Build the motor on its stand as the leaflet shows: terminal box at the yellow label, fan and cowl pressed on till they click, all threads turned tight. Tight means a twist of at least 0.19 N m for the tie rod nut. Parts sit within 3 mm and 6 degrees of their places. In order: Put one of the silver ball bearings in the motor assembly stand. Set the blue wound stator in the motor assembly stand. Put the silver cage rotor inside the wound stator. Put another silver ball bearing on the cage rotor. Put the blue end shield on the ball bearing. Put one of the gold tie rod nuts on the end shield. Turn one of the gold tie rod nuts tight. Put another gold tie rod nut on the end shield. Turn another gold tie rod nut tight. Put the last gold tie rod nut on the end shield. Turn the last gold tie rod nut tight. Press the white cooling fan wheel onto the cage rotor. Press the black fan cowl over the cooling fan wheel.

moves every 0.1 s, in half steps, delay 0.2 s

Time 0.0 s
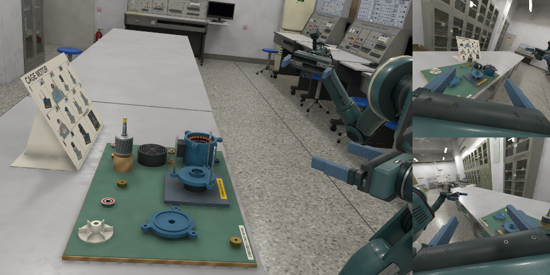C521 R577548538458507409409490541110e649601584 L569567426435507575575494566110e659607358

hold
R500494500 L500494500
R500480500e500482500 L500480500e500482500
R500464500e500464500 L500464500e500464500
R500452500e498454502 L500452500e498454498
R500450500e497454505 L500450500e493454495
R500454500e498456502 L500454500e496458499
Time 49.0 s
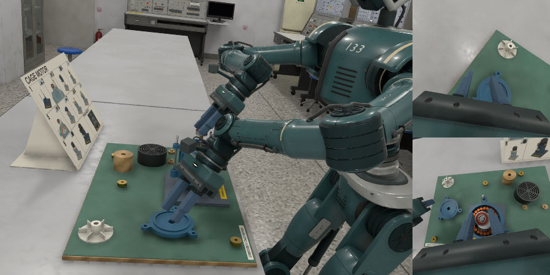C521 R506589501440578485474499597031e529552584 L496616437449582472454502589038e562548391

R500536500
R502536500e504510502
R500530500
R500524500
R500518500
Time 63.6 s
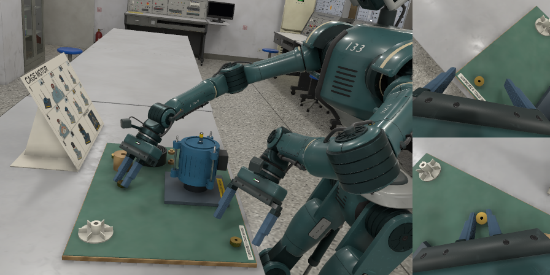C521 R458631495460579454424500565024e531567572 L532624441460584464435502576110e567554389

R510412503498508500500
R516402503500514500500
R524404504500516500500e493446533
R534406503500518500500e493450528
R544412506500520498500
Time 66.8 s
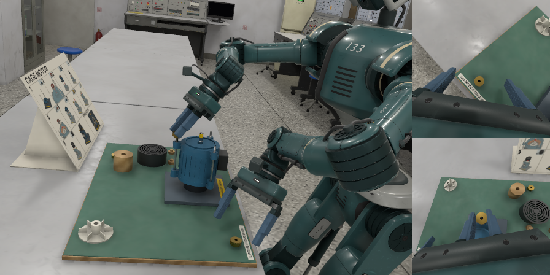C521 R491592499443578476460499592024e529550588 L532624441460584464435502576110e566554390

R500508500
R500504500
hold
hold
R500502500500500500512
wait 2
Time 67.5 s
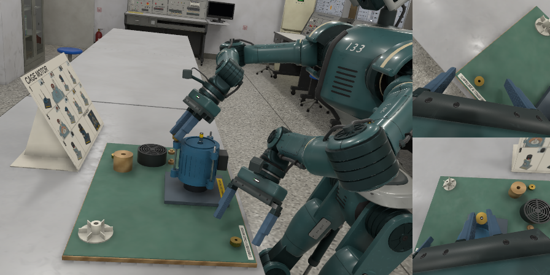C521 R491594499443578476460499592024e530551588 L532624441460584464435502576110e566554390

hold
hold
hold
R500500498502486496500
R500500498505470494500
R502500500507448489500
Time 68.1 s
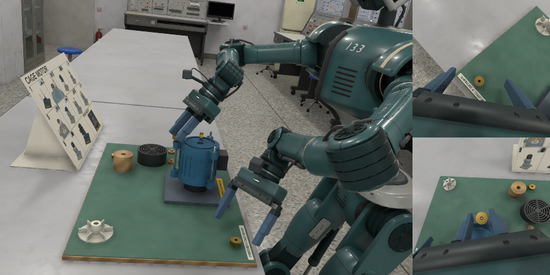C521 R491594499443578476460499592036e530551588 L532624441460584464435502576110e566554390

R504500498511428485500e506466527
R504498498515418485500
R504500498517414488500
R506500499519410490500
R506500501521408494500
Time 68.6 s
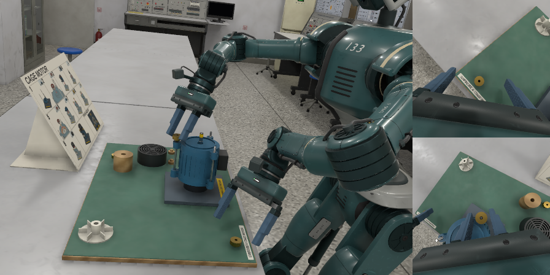C521 R492595499469587460419498559036e531545593 L532624441460584464435502576110e566554390

R506500503522406498500
R506500503524402502500
R504500502526402506500
R502500504523402510500
R500500504521402516500
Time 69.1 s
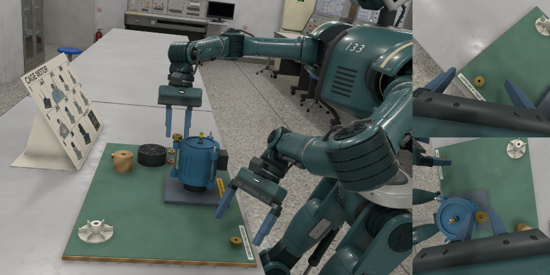C521 R494595499507595469403500475036e527542582 L532624441460584464435502576110e566554390

R500502504518402520500
R498502504514402521500
R496500502510402523500
R498500500504402518500
R500500500501402508500
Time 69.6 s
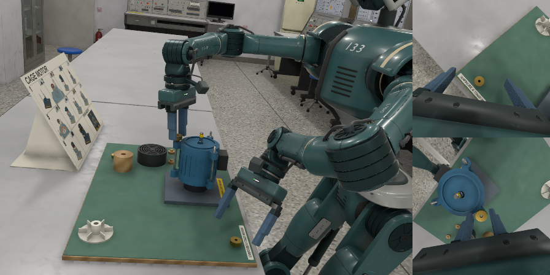C521 R494595500508600497461500408036e524538569 L532624441460584464435502576110e566554390

R498500502500406502500
R498500500500412500500
R500500500500428500500
R502500498500452500500
R500500500500474500500
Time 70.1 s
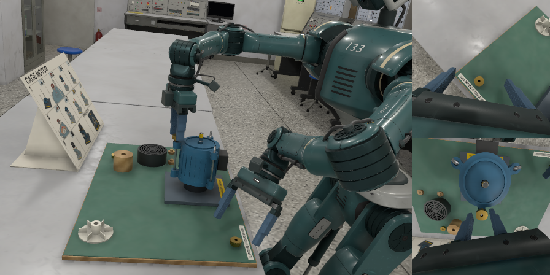C521 R493595500501600501547500412036e524537568 L532624441460584464435502576110e566554390

R500500500500490500500
hold
hold
R500500500500500500475
hold
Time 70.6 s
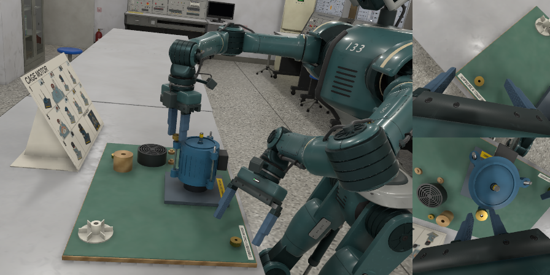C521 R493595500501600501567500425036e524537568 L532624441460584464435502576110e566554390

hold
hold
R498500502500502500500
R498500502500526500500
R500500502500562500500e498492500
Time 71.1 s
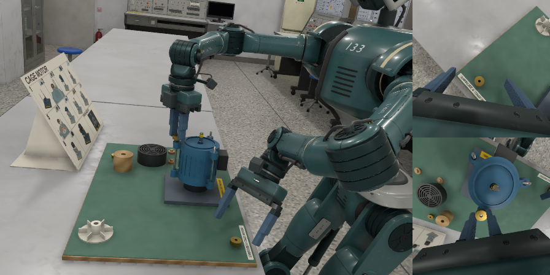C521 R494595500501600500566500425023e524537568 L532624441460584464435502576110e566554390

R500502500500590500500
R500502500500604500500
R500502500500610500500
R500502500500610500500
R500502500500612500500
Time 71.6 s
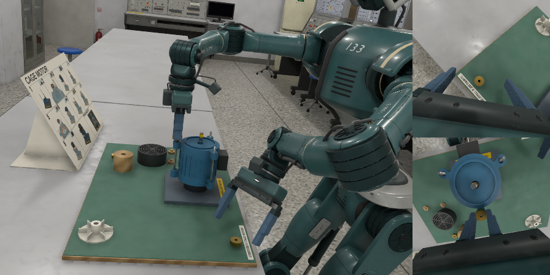C521 R494595500501600500502500400023e524536568 L532624441460584464435502576110e566554390

R500502500500612500500
R500502500500612500500
R500502500500612500500
R500502500500612500500
R500502498500612500500
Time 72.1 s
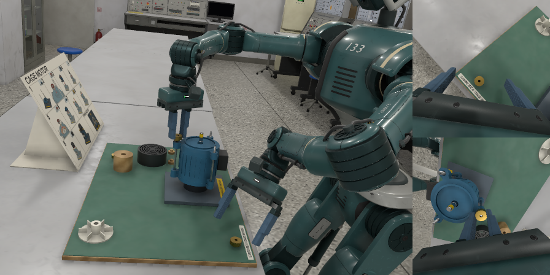C521 R494595500500600500410501457023e524536569 L532624441460584464435502576110e566554390

R500502498500610500500
R500502498500610500500
R500502500500612500500e498496498
R498502500500612500500
R498502500500612500500
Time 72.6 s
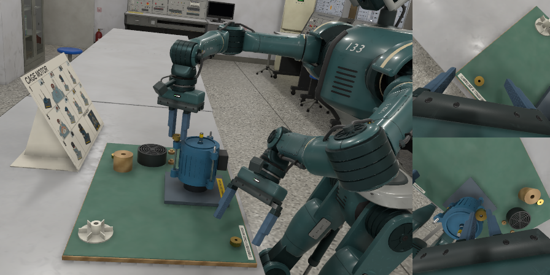C521 R494595500500600501412500547023e524536569 L532624441460584464435502576110e566554390

R498502500500612500500
R498502500500612500500
R498502500500612500500
R498502500500612500500
R498502500500612500500e500492498 Le500500500
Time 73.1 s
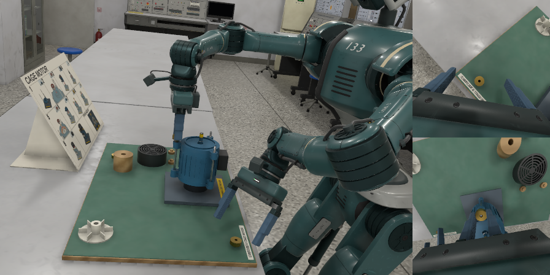C521 R494595500501600501507499600023e524536568 L532624441460584464435502576110e566554390

R498502500500612500500
R498502500500612500500
R498502502500606500500
R498502502500598500500
R498502502500570500500
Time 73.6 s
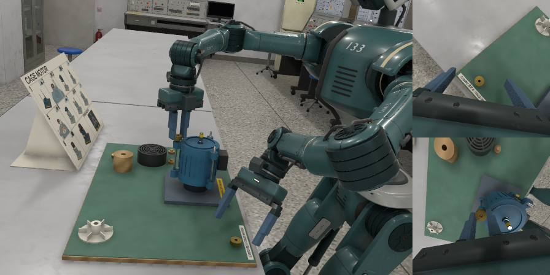C521 R494595500501600501585499553023e524535568 L532624441460584464435502576110e566554390

R500502502500532500500
hold
hold
R500502502500498500511
hold
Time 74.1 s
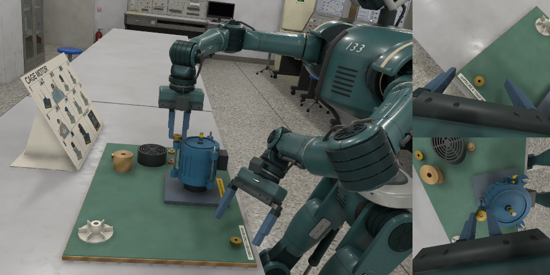C521 R494595500501600501599499514023e524535568 L532624441460584464435502576110e566554390

hold
R500500500500500500500
R500500498500492500500
R500500498500458500500
R500498500500422500500
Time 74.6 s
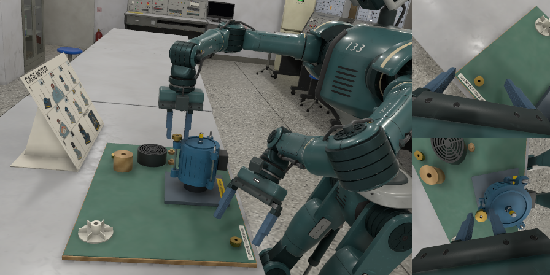C521 R494595500501600501599499515034e524535568 L532624441460584464435502576110e566554390

R500498500500402500500
R500500500500392500500
R500500500500388500500
R500500500500388500500
R500500500500388500500
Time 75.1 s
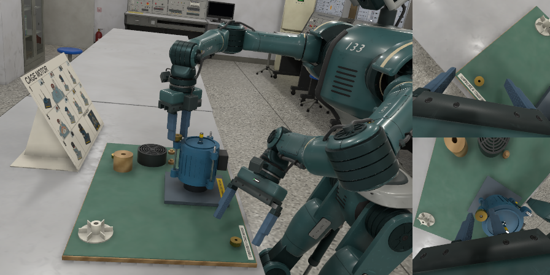C521 R494595500501600501549499587034e524535568 L532624441460584464435502576110e566554390

R500500500500390500500
R500500500500390500500
R500500500500388500500
R500500500500388500500
R500502500500388500500
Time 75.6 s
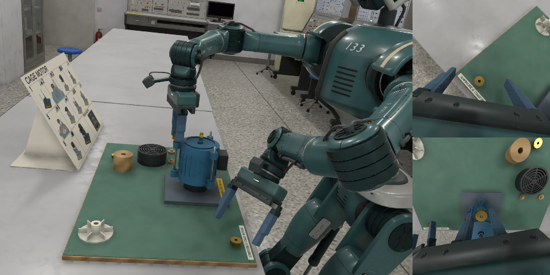C521 R494595500500600501458499591034e524536568 L532624441460584464435502576110e566554390

R500502500500390500500
R500500500500390500500
R500500500500388498500
R500500500500388498500
R500500500498388500500
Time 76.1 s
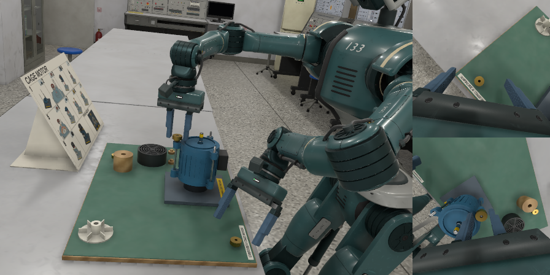C521 R494595500501600501400501499034e524536568 L532624441460584464435502576110e566554390

R498500500498388500500
R500500500500390500500
R500498500500390500500
R500498500500388500500
R500500500500388500500
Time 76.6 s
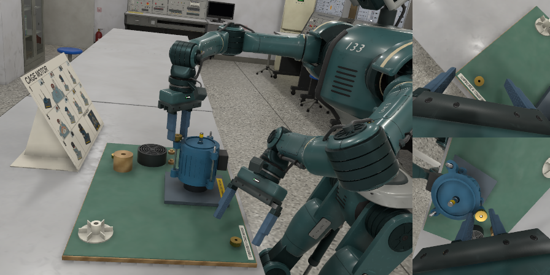C521 R494595500501600501450501413034e524537568 L532624441460584464435502576110e566554390

R500502500500388500500
R500500500500390500500
R500500500500398500500
R500500500500414500500
R500500500500450500500
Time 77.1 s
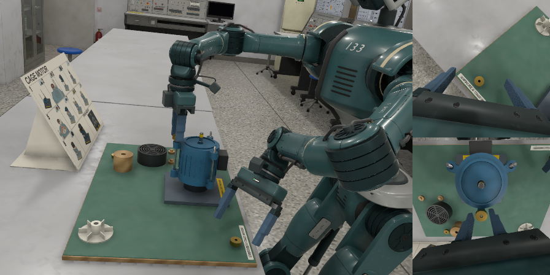C521 R494595500501600501548500412034e524537568 L532624441460584464435502576110e566554390

R500500500500482500500
hold
hold
R500500500500502500477
hold
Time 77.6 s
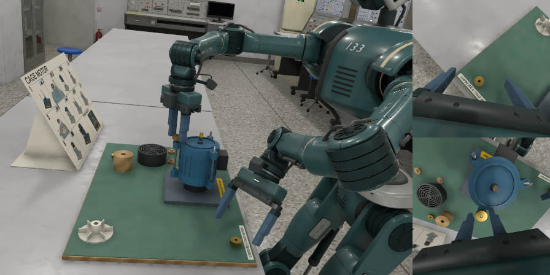C521 R494595500501600501567500426034e524537568 L532624441460584464435502576110e566554390

hold
hold
R500500500500508500500
R500500500500542500500
R500500500500576500500
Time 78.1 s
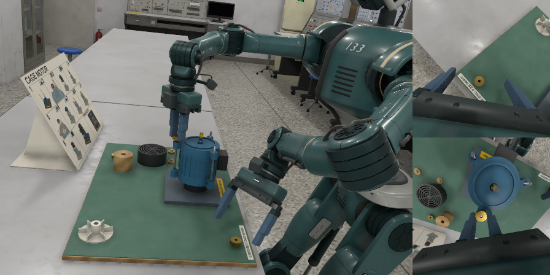C521 R494595500501600501565500424024e524537568 L532624441460584464435502576110e566554390

R500500500500598500500
R500500500500608500500e498492498
R500500500500612500500
R500500500500612500500
R500500500500612500500
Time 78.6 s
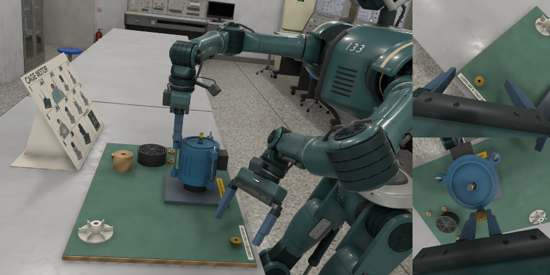C521 R494595500501600500492501400024e524537568 L532624441460584464435502576110e566554390

R500500500500610500500
R500500500500610500500
R500500500500612500500
R500500500500612500500
R500500500500612500500
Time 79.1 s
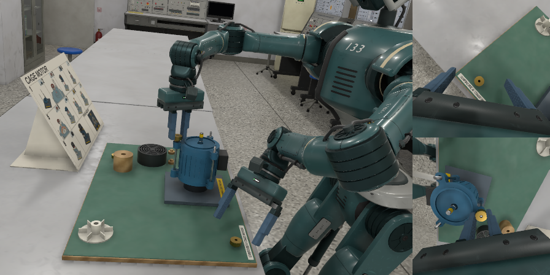C521 R494595500500600500410501457024e524536569 L532624441460584464435502576110e566554390

R500500500500612500500
R500500500500612500500
R500500500500612500500
R500500500500612500500
R500500500500612500500e498494498
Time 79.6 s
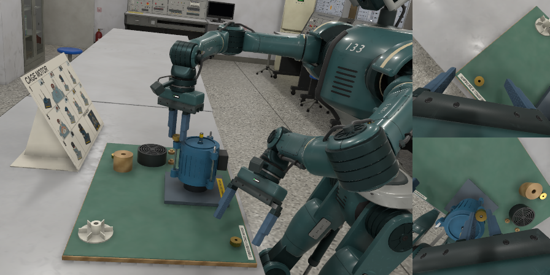C521 R494595500500600501418500557024e524536569 L532624441460584464435502576110e566554390

R500500500500612500500
R500500500500612500500
R500500500500610500500
R500500500500612500500
R500500500500612500500
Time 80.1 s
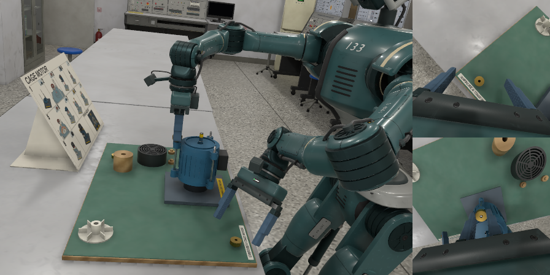C521 R494595500500600501507499600024e524536568 L532624441460584464435502576110e566553390

R500500500500612500500
R500500500500610500500
R500500500500602500500e500492498
R500500500500586500500
R500500500500552500500
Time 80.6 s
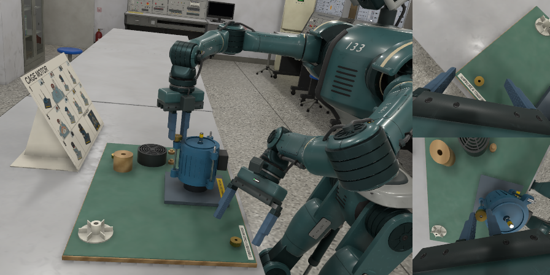C521 R494595500501600501589499545024e524536568 L532624441460584464435502576110e566553390

hold
hold
R500500500500500500511
hold
hold
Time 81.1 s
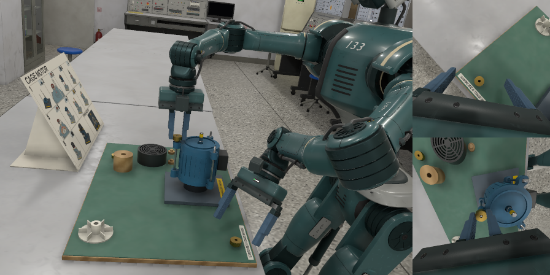C521 R494595500501600501599499515024e524535568 L532624441460584464435502576110e566553390

hold
hold
R500500500500476500500
R500500500500438500500
R500500500500410500500
R500500500500396500500
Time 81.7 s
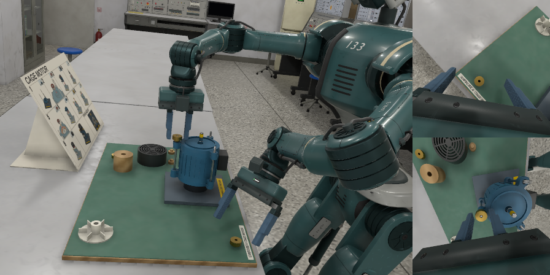C521 R494595500501600501598499521035e524535568 L532624441460584464435502576110e566553390

R500500500500390500500
R500500500500388500500
R500500500500388500500
R500500500500388500500
R500500500500390500500
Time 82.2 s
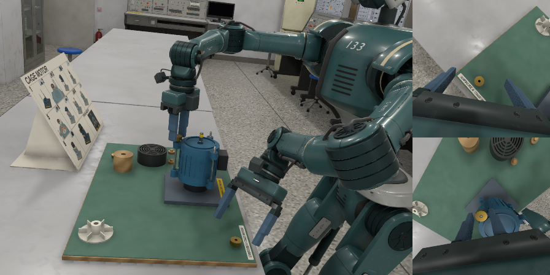C521 R494595500501600501530499596035e524535568 L532624441460584464435502576110e566553390

R500500500500388500500
R500500500500388500500
R500500500500388500500
R500500500500390500500
R500500500500390500500
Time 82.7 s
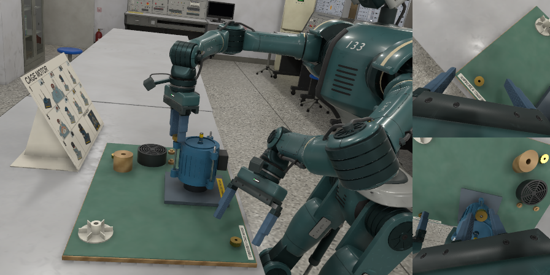C521 R494595500500600501440500580035e524536568 L532624441460584464435502576110e566553390

R500500500500388500500
R500500500500388500500
R500500500500388500500
R500500500500388500500
R500500500500388498500
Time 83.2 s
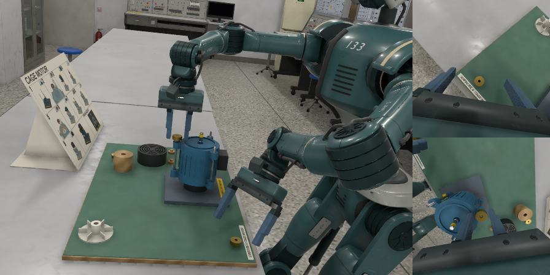C521 R494595500500600501401500489035e524536568 L532624441460584464435502576110e566553390

R500500500500388498500
R500500500500390500500
R500500500500390500500
R500500500500388500500
R500500500500388500500
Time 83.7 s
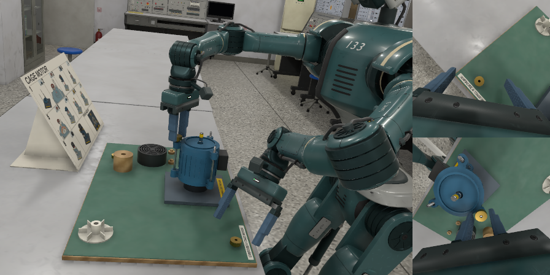C521 R494595500501600501460501408035e524536568 L532624441460584464435502576110e566553390

R500500500498394500500
R500500500500402500500
R500500500500430500500
R500500500500468500500
hold
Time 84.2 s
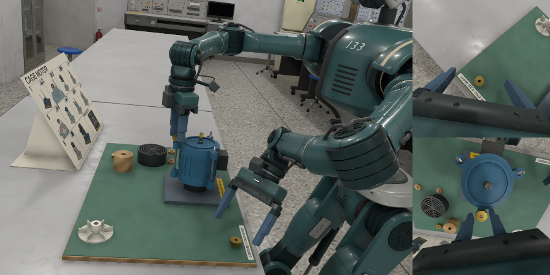C521 R494595500501600500555500417035e524537569 L532624441460584464435502576110e566553390

R500500500
R500500500500502500476
hold
R500500500500500500500
hold
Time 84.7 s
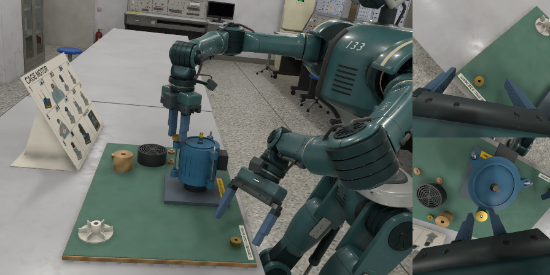C521 R494595500501600500566500425032e524537569 L532624441460584464435502576110e566553390

hold
R500500500500524500500
R500500500500562500500
R500500500500590500500
R500500500500604500500
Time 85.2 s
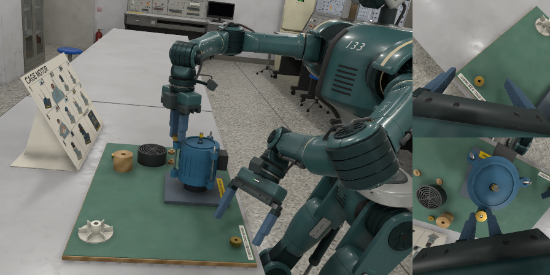C521 R494595500501600500561500421024e524537569 L532624441460584464435502576110e566553390

R500500500500610500500
R500500500500610500500
R500500500500610500500
R500500500500612500500e498492498
R500500500500612500500
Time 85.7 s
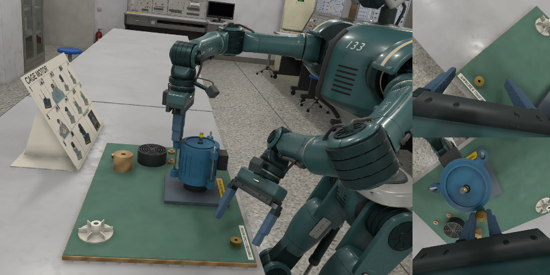C521 R494595500500600500462500408024e524537569 L532624441460584464435502576110e566553390

R500500500500612500500
R500500500500612500500
R500500500500612498500
R500500500500612498500
R500500500500612500500
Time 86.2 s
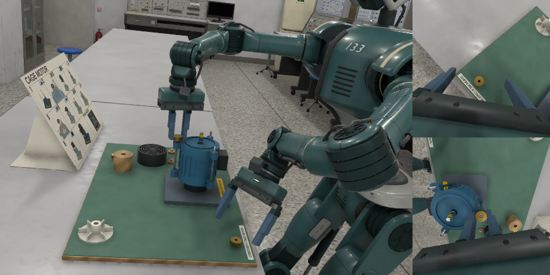C521 R494595500500600500403500477024e524536569 L532624441460584464436502576110e566554390

R500500500502610500500
R500500500502612500500
R500500500500612500500
R500500500500612500500
R500500500500612500500
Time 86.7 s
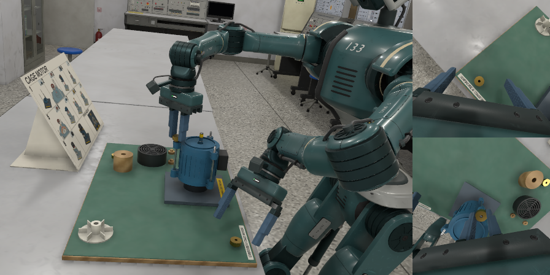C521 R494595500501600501431500572024e524536568 L532624441460584464435502576110e566554390

R500500500500610500500
R500500500500610500500
R500500500500612500500e498494498
R500500500502612500500
R500500500502612500500
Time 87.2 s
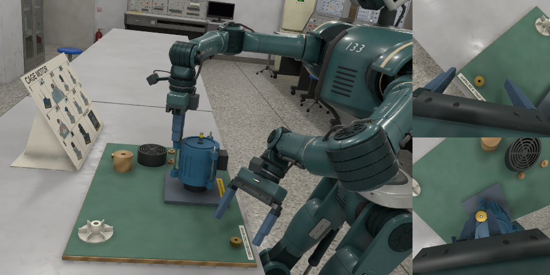C521 R494596500501600501528499596024e524536568 L532624441460584464435502576110e566554390

R500500500500606500500
R500500500500598500500
R500500500500570500500
R500500500500532500500
hold
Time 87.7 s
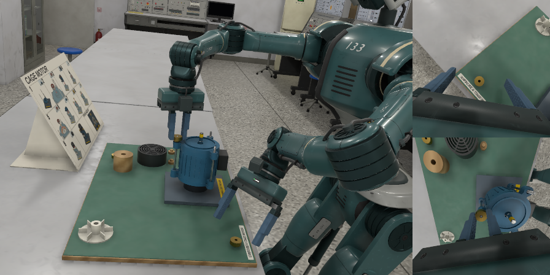C521 R494596500501600501598499522024e524536568 L532624441460584464435502576110e566553390

hold
R500500500500498500511
hold
hold
hold
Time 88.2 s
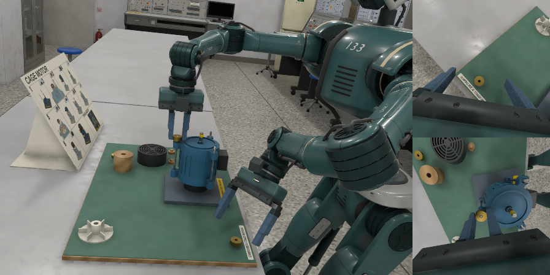C521 R494596500501600501599499515029e524536568 L532624441460584464435502576110e566553390

R500500500500492500500
R500500500500458500500
R500500500500424500500
R500500500500402500500
R500500500500392500500
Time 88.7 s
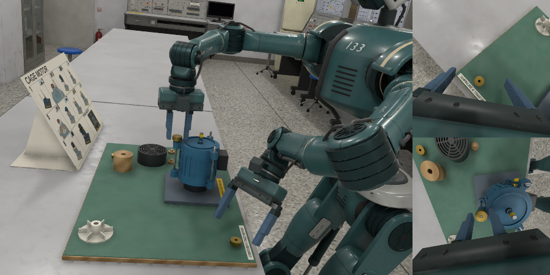C521 R494596500501600501596499528035e524536568 L532624441460584464435502576110e566553390

R500500500500390500500
R500500500500388500500
R500500500500388500500
R500500500500390500500
R500500500500388500500
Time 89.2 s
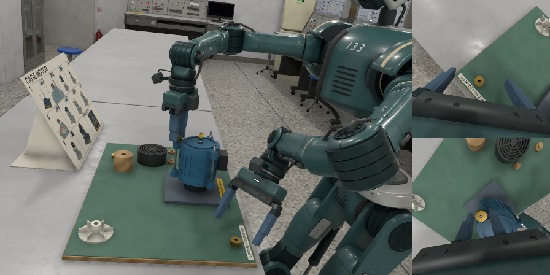C521 R494596500501600501520499598035e524536568 L532624441460584464435502576110e566553390

R500500500500388500500
R500500500500388500500
R500500500500388500500
R500500500500388500500
R500500500500390500500
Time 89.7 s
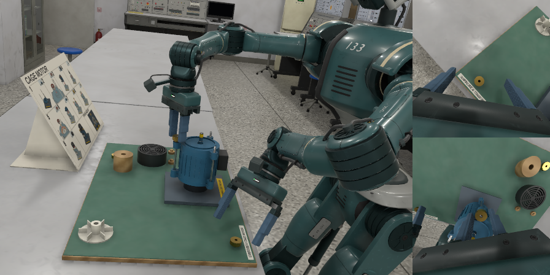C521 R494596500501600501432500574035e524536568 L532624441460584464435502576110e566553390

R500500500498390500500
R500500500498388500500
R500500500500388500500
R500500500500388500500
R500500500500388500500
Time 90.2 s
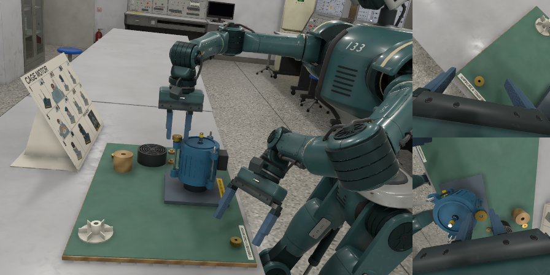C521 R494596500500600500405500468035e524537569 L532624441460584464435502576110e566553390

R500500500500390500500
R500500500500390500500
R500500500500388500500
R500500500500388500500
R500500500500390500500
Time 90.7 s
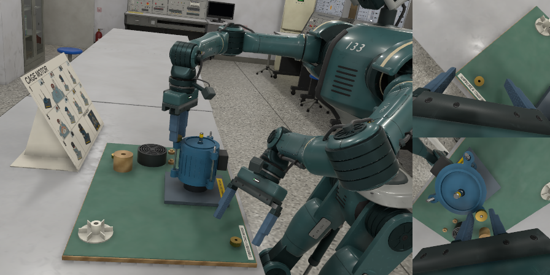C521 R494596500501600500480500402035e524537569 L532624441460584464435502576110e566553390

R500500500500398500500
R500500500500414500500
R500500500500450500500
R500500500500482500500
hold
